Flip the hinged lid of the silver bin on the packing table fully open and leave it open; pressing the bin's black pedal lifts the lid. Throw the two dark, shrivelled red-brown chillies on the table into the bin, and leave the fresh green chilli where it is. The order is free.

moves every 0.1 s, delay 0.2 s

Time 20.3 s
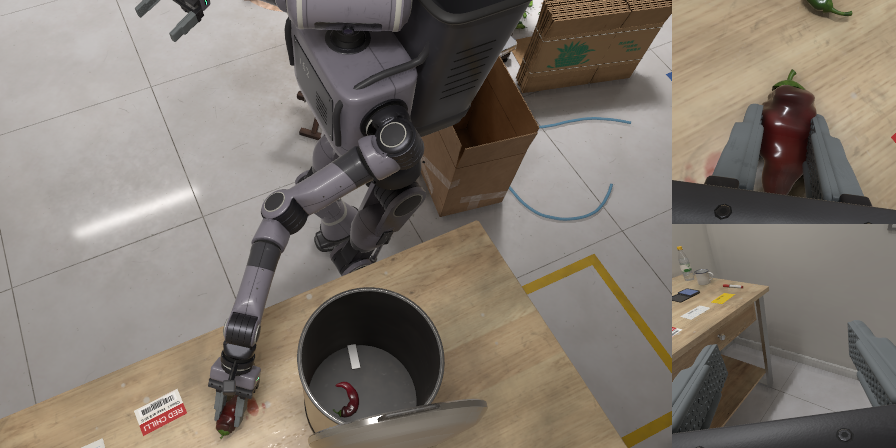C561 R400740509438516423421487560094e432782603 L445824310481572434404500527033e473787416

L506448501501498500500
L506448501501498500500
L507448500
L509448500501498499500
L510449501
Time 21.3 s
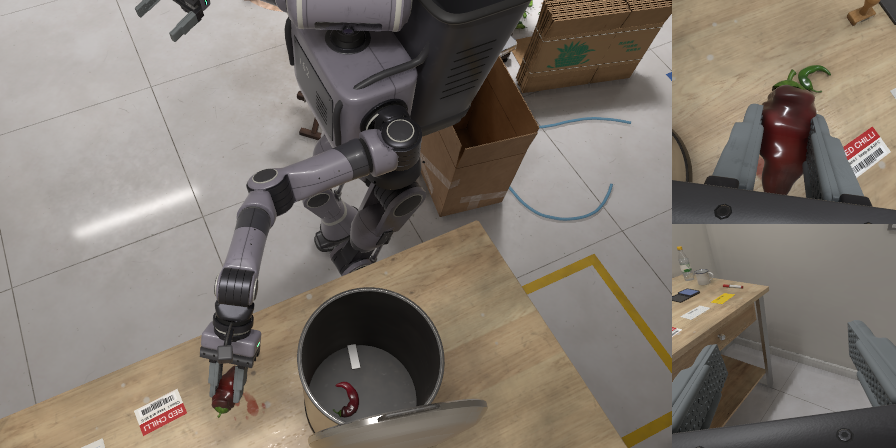C561 R400740509438516423421487560094e432782603 L454768311486575435402500520033e470757410

L519451500501498500500
L522453500501498500500
L526455501501498500500
L531458502501497500500
L538464502501497500500
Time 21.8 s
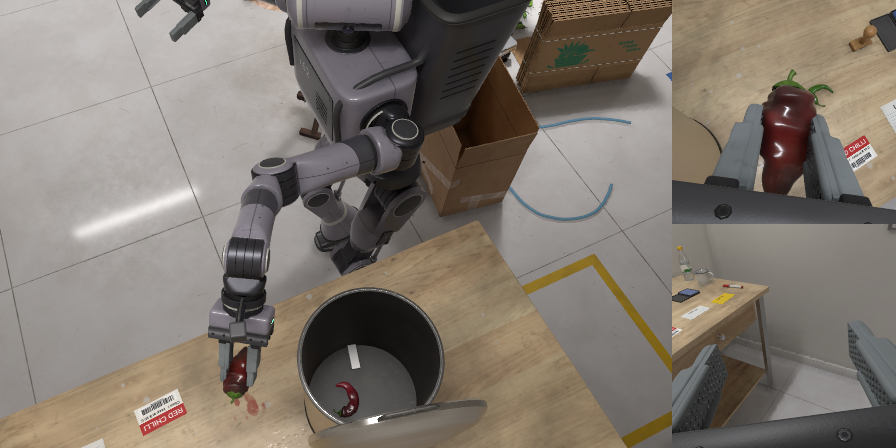C561 R400740509438516423421487560094e432782603 L465741311489575435401500517033e476739405

L543474502501497500500e513484491
L548487503502497500500
L550500503502497499500
L549512503502497499500
L546523503503497500500
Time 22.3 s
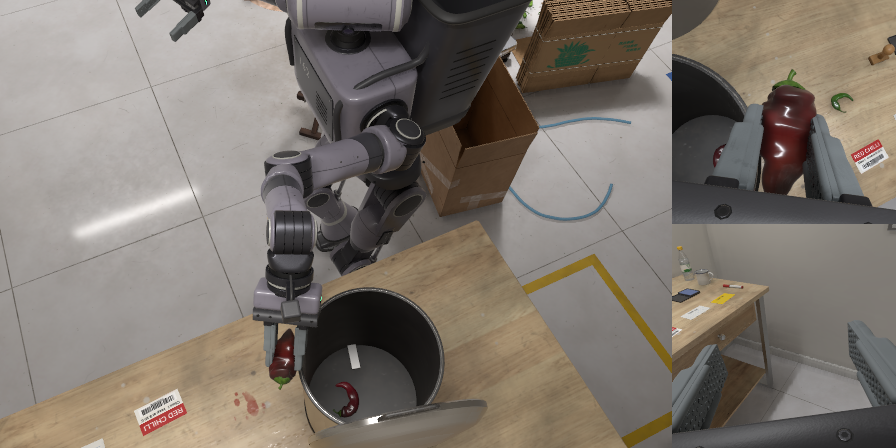C561 R400740509438516423421487560094e432782603 L488727313492577437401499511033e482731401

L541533502503497500500
L536538502502497499500
L529541502502498499500
L522542502
L513535501501499500500
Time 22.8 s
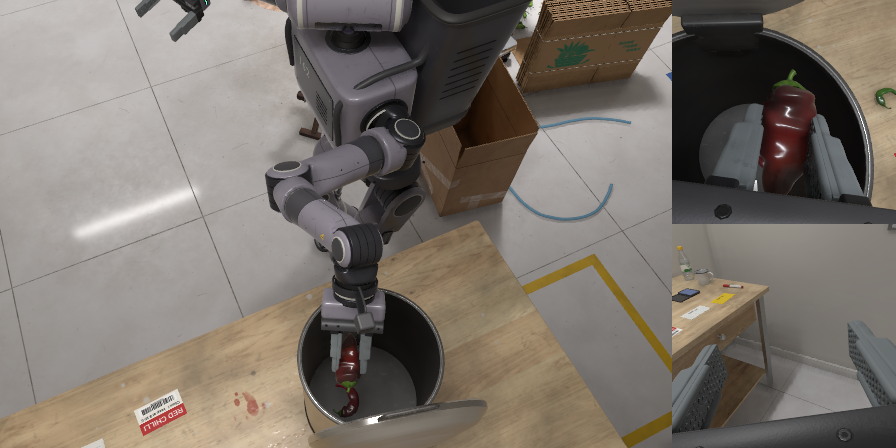C561 R400740509438516423421487560094e432782603 L511743314496580440400500506033e481740398

L506525501501499500540e496518499
L502513501500499500540
L500504500500500500540
L499500500500500500539
hold
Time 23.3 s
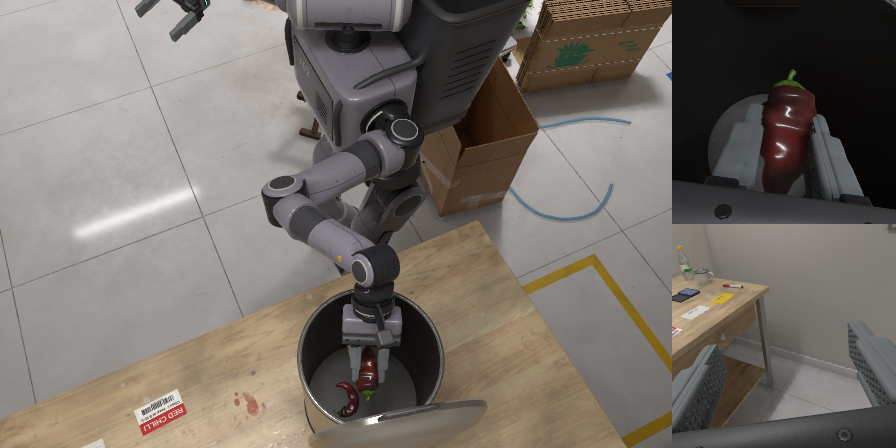C561 R400740509438516423421487560094e432782603 L516757314497580440400500505051e479747397

hold
hold
hold
hold
hold
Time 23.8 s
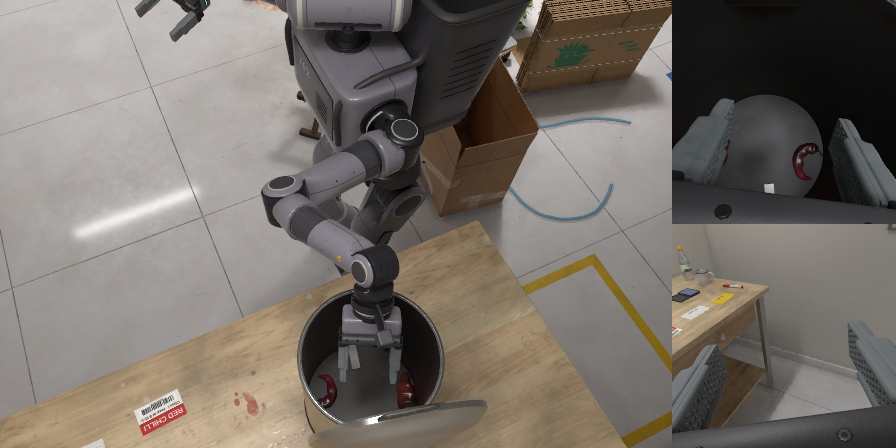C561 R400740509438516423421487560094e432782603 L516757314497580440400500505074e479747397

L498486504500501500510
L496472510
L491465520498503500500
L486464530497504500500
L482466536496505500500
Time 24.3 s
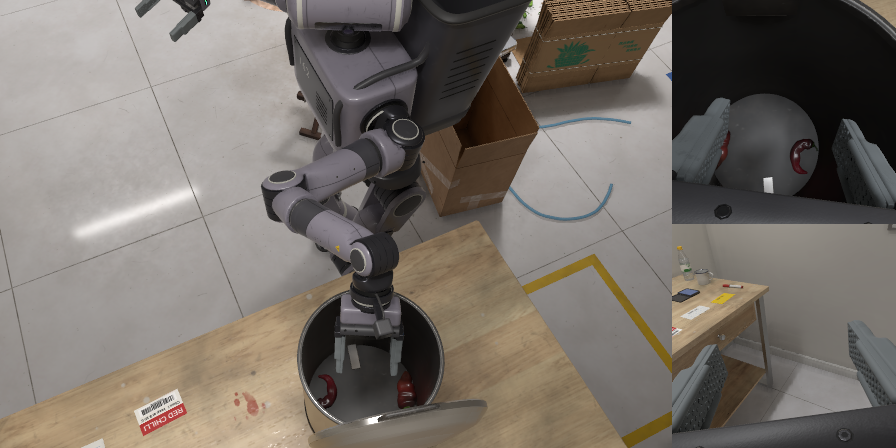C561 R401740509438516423421487560094e432782603 L514747319495579439400500507084e478742400

L480469540496506500500
L480474542496506501500e486486539
L480478544496506501500e487486543
L479480545496506501500
L480484542497506501500e491502531
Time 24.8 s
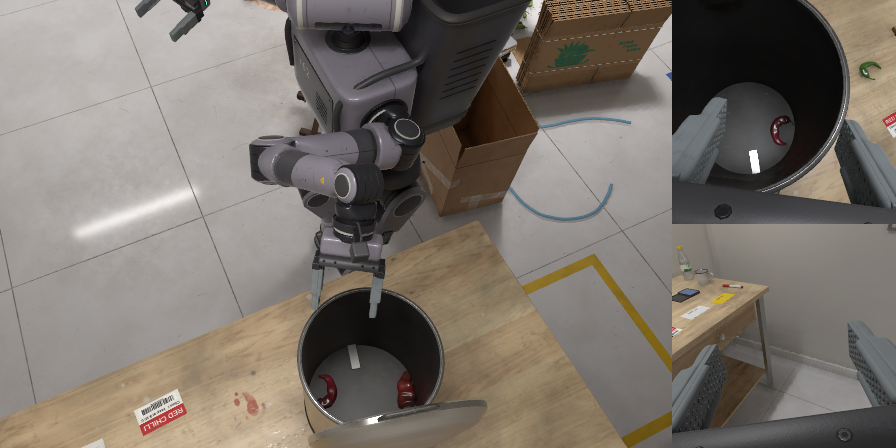C561 R400740509438516423421487560094e432782603 L504730342488574434402500518084e471734419

L484489533498505500500e494505521
L489493522499503500500
L494497511499502500500
hold
hold
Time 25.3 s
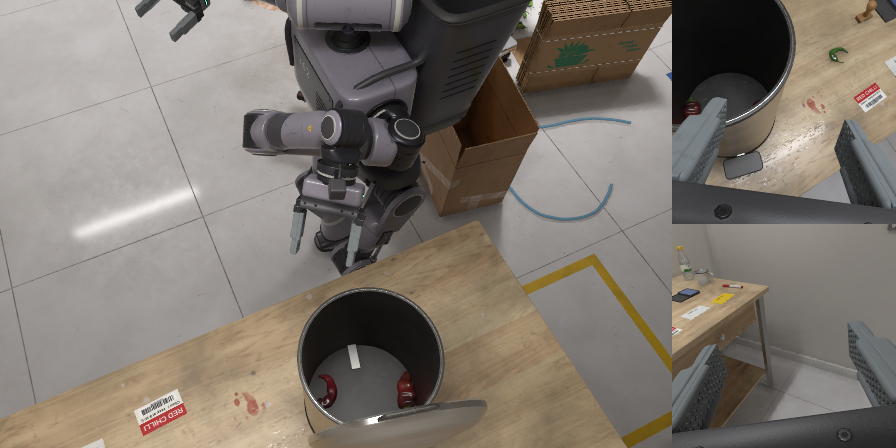C561 R400740509438516423421487560094e432782603 L496725358482570431403500526084e468736431

L500500499
hold
hold
hold
hold
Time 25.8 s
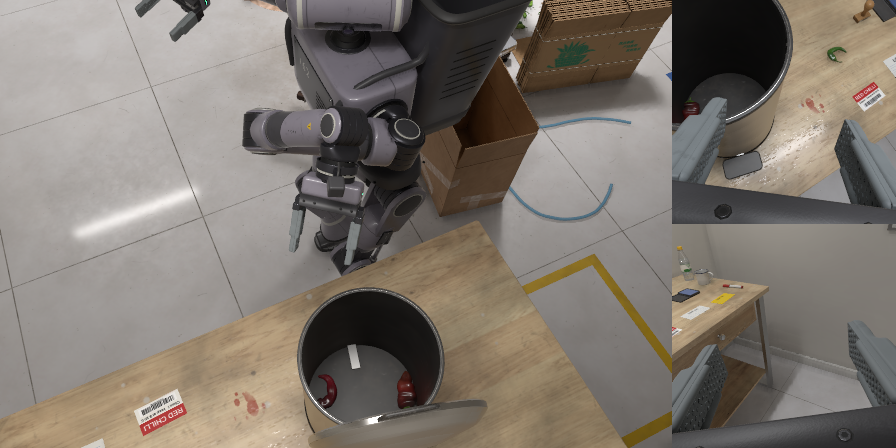C561 R400740509438516423421487560094e432782603 L496725358482571431403500526084e468736431

hold
hold
hold
hold
hold
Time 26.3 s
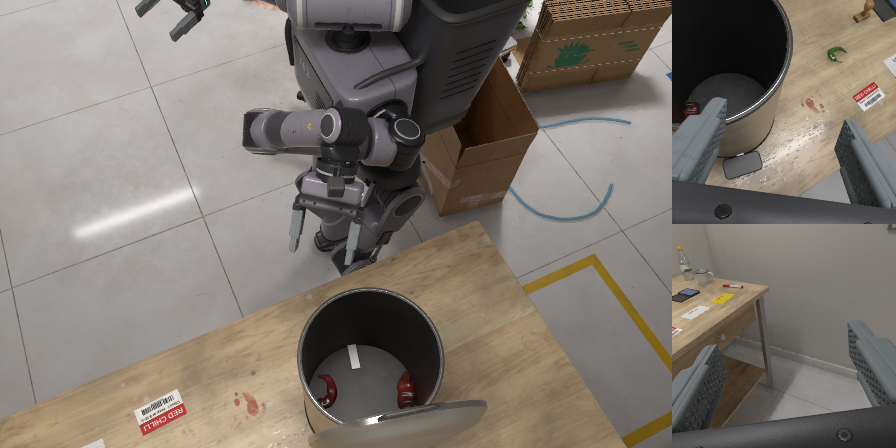C561 R400740509438516423421487560094e432782603 L496725357482571431403500526084e468736431

done
